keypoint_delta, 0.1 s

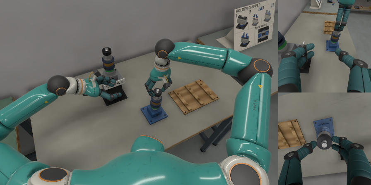R 101 629 514, 0 100 -1, -94 -1 -33, 37, tips 0 -29 145, 12 25 147, -12 26 146. L -90 592 490, 75 53 40, 47 0 -88, 54, tips 0 36 146, 12 -34 146, -12 -35 147. Base. Camera 824, 2 78 62, 100 -3 0

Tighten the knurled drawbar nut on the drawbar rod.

R500500500516499505485499494t500491500i500511500m500509500 L500500500502500496498500504t500500500i500500500m500499500 B500500500
